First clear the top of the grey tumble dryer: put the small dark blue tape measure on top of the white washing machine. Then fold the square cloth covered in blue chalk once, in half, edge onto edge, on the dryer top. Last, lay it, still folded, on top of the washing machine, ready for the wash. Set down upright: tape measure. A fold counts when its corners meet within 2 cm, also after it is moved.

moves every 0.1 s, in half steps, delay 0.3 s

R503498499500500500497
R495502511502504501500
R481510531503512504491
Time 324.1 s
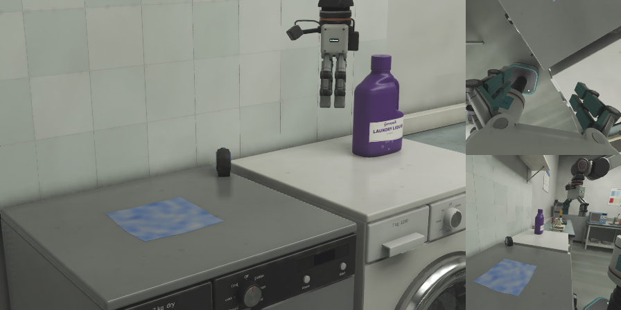C516 R554570599500600500515500599120e646460539

R466520553505522504500
R454528569506528507493
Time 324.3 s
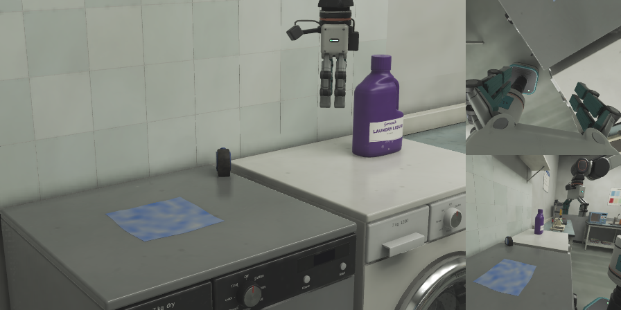C516 R554570599500600500516500599119e646460539

R448530577507532508500
R449530580507532508494
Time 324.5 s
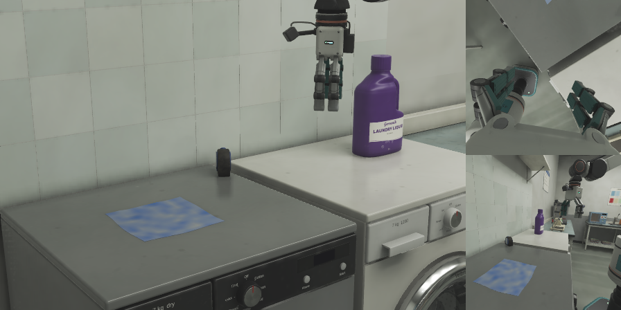C516 R551572603499600501522499598111e643461541

R451530581507532508500
R452530579508532506493
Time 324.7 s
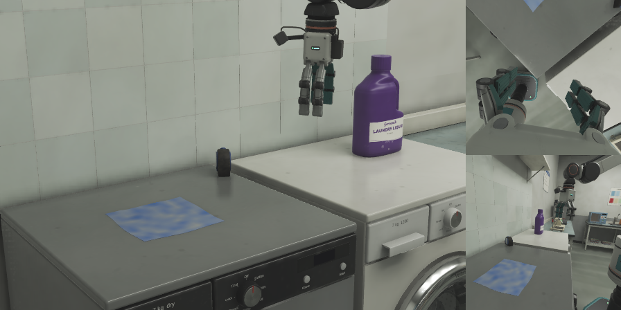C516 R545576611497600504533498594105e638463545

R450530578508532506500
R448530577507532508494
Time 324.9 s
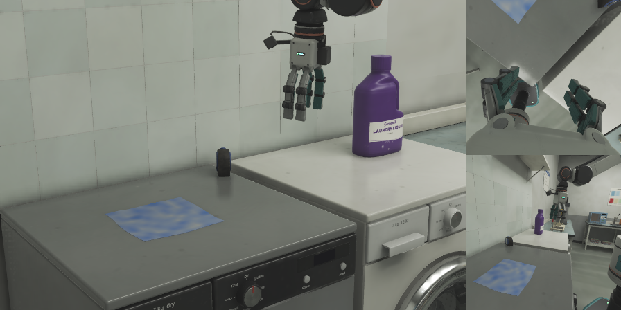C516 R540580620495600507544496589100e631466551

R449530580509532509500
R450530578509532509494
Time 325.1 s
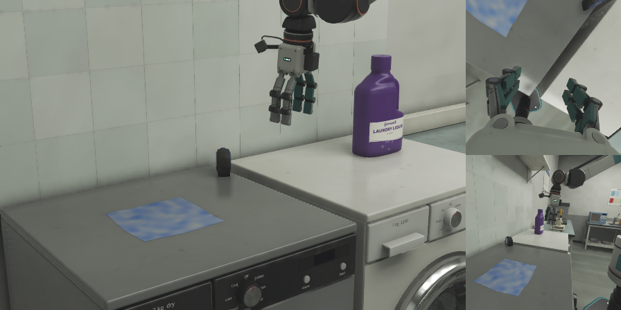C516 R534583629494599510555495583093e625469556

R448530577509532509500
R448530577507532508494
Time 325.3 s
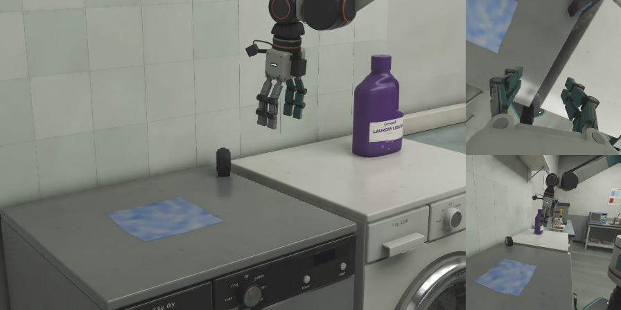C516 R528587638493599513565495575088e619474562

R450530578507532508500
R450530578510532507493
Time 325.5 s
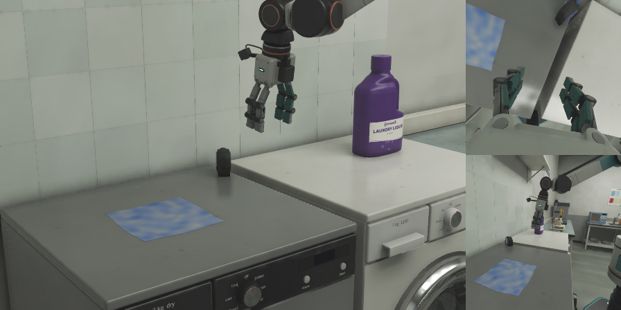C516 R522591647492598517574495567082e614479567

R448528577510532507500
R448528577509532509494
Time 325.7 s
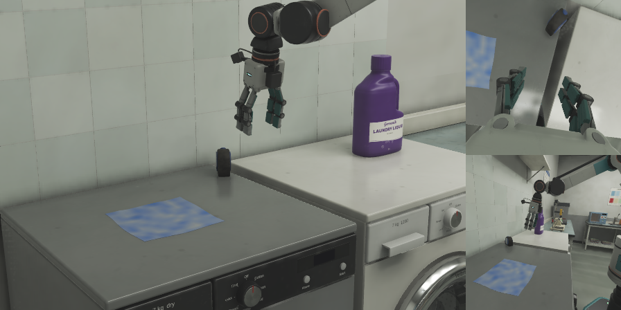C516 R516595656492598520582495557077e609485572

R450528578507532508500
R449528575507532508497
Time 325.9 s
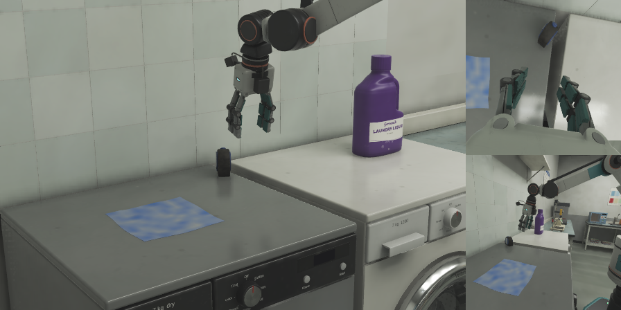C516 R511599665492597524589495546070e603493577

R456524565508526506500
R467518551508520506500
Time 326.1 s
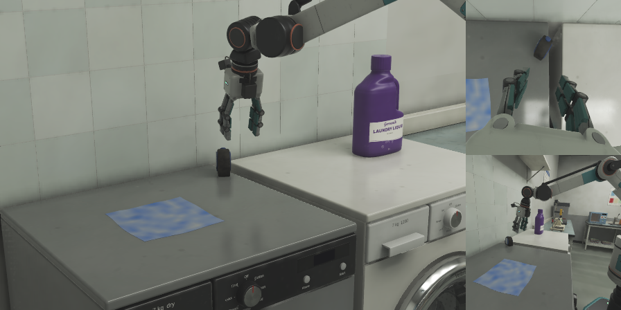C516 R505602674493596528594497534064e598501582

R482508529506514505500
R494498508
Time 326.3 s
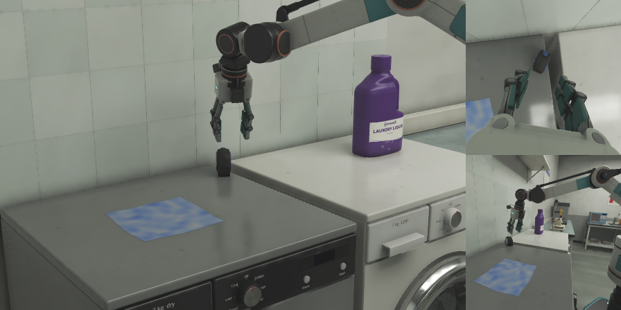C516 R499606683494595531597498523062e593512586

hold
hold
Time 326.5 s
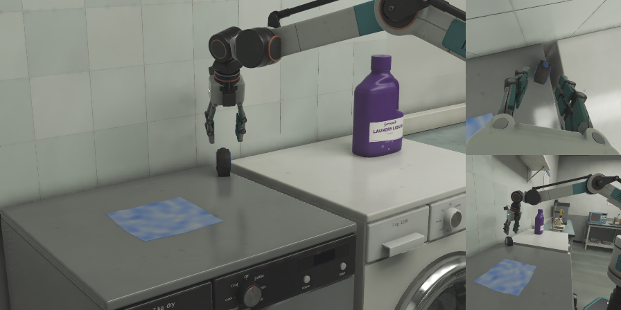C516 R496608688495594533599499516062e590521589

R501496498
hold
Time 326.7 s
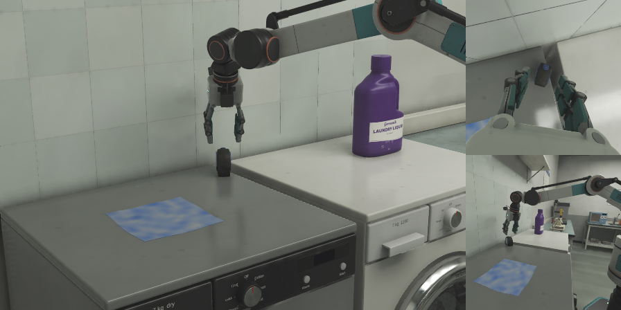C516 R495608688495594534599500515062e590524590

hold
R504492497
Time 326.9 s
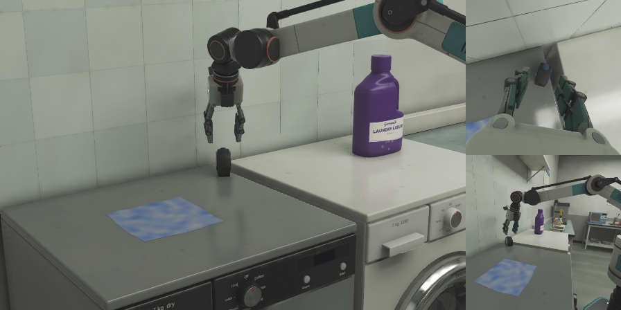C516 R495608688495594534599500515062e590523590

hold
hold
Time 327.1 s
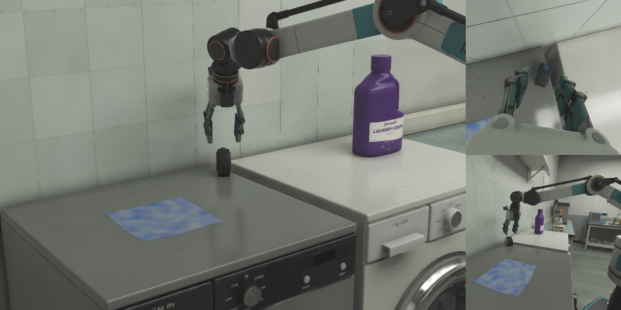C516 R495608688495594534599500515062e590524590

R502496496
hold
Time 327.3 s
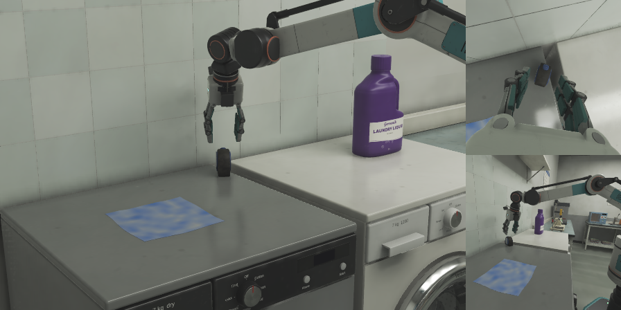C516 R495608688495594534599500515062e590523590

R501498498
R501514503500502500500
R499534506500504500500
R499554511500508500500
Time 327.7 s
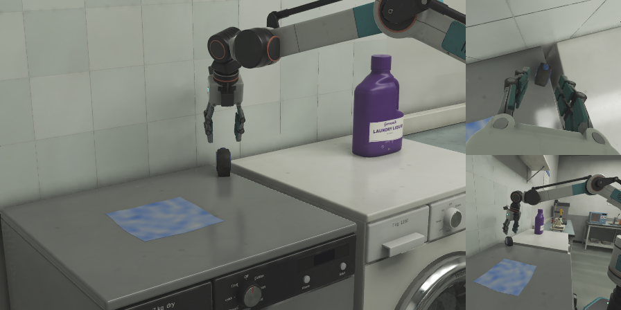C516 R495608688495594534599500515062e590523590

R499564513500510500496
R499556511
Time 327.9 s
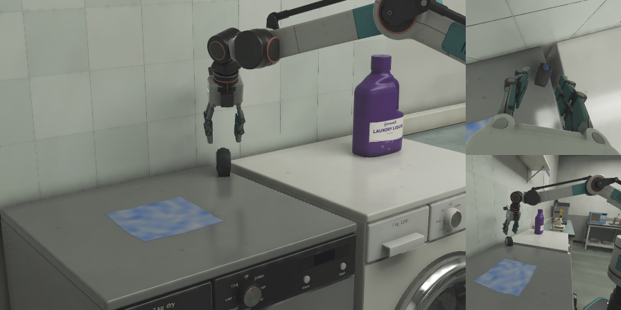C516 R495609688495594534599500515062e589524590

R501540507500504500490
R502530505
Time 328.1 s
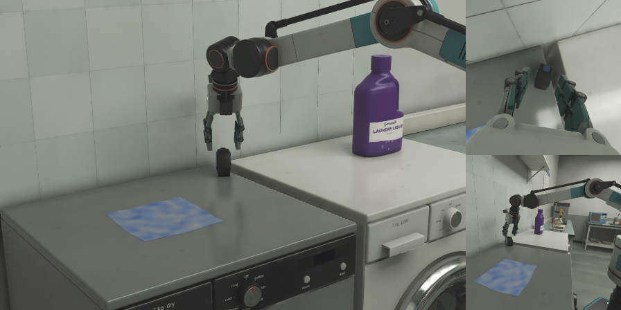C516 R495616690496594534599500512062e588530591

R501524503
R502512501
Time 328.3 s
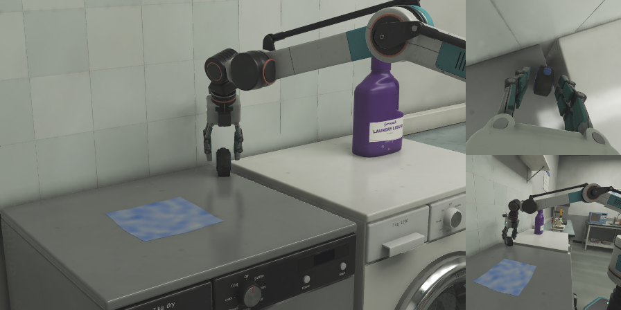C516 R495623692497594534600500509058e587536593

hold
R502496496
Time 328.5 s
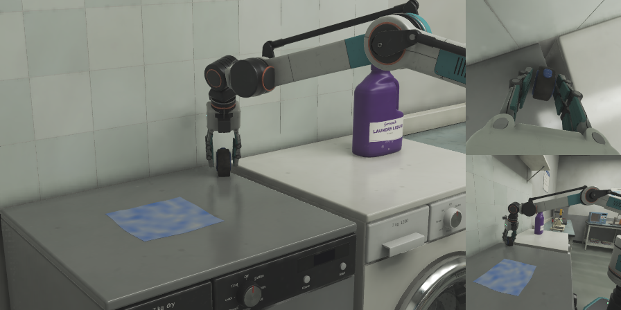C516 R495627692497594534600500508052e586540594

R502496496500500500466
hold
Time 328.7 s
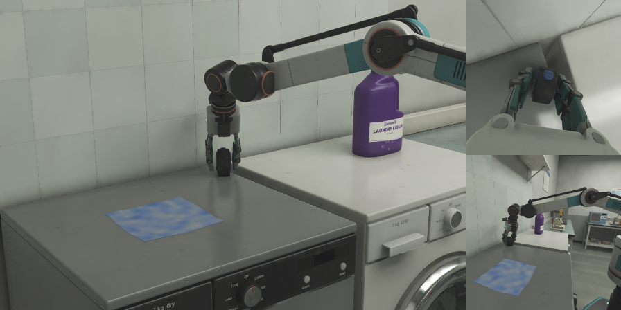C516 R495629693497594534600500508052e586542594

hold
hold
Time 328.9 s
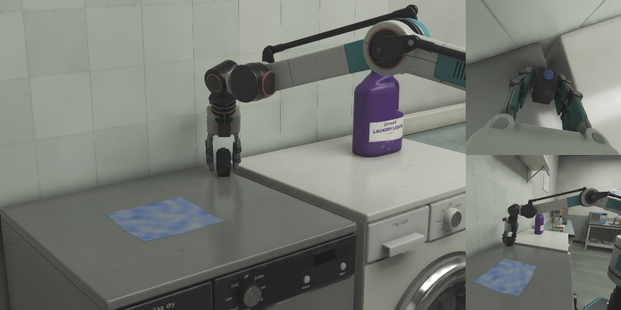C516 R495629693497594534600500508052e586541594

hold
hold
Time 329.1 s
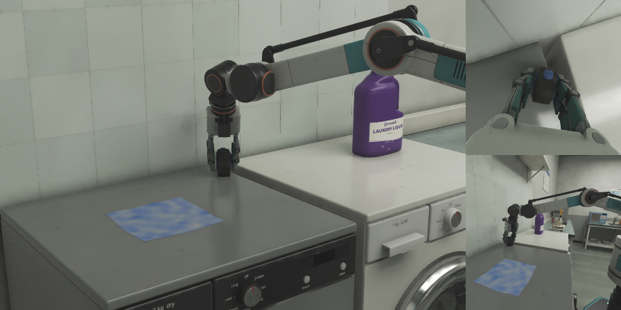C516 R495629693498594534600500508034e586542594

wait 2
R507472499500498500500
R519446502
R545436508500496500500
